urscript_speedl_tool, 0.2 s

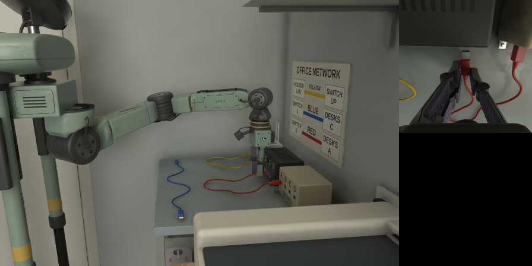R 197 387 1048, 0 100 0, 11 0 -99, 14. Base. Camera 441, 0 23 97, 100 2 0

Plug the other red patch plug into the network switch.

speedl(in_tool([0.044, -0.001, -0.001, 0.00, 0.00, 0.00]), a=5)
rq_move(255)
set_base([0.000, 0.000, 0.00])
